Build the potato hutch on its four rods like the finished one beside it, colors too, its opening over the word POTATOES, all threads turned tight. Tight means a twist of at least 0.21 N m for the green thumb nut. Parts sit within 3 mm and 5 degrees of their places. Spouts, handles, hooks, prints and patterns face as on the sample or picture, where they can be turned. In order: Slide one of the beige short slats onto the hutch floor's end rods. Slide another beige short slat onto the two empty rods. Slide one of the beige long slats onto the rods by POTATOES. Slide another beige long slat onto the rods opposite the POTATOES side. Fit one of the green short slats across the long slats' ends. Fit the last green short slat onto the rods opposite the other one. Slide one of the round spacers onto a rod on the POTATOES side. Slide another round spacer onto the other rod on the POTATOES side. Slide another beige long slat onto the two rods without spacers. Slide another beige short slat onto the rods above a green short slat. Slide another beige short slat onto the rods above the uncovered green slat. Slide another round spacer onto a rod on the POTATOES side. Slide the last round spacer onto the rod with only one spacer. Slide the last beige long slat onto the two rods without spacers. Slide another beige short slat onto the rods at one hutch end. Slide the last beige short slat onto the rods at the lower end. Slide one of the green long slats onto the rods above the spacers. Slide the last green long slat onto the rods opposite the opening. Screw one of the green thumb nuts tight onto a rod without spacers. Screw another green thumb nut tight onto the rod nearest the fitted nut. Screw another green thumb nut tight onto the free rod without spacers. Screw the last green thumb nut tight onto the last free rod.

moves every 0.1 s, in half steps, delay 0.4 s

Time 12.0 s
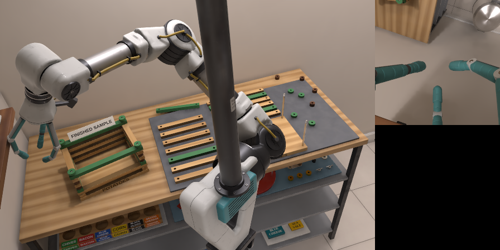C542 R380661416458591502506505400039t500473699i524514700m481512699e478620471

R431506463559418538500m476506503e526478492
R439502457565416538500m474506502e531476492
R444494444573406541500m489501501e531476492
R445488421581400540500t500492502m503498500e526478488
R454482401586400539500t500484504m508496500e525480490
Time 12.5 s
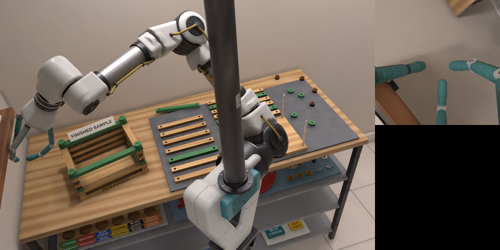C542 R368661416433574495550541424036t500474699i524514700m488515698e485616474

R475502476493516491500t500478505i499499500m509496500e515504522 B500500500
Rt500474505m506498499
Rt500475503
Rt500480502
Rt500482501
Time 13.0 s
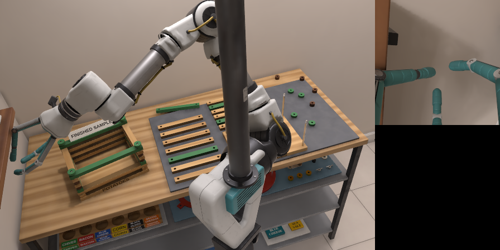C542 R368665411420554474558581490033t500488697i524514700m473515700e495610474

R479470524
R499468527t500487500
R527468533t500488499
R556474539t500490499e562500547
R582486550498502493500t500494499e584502557
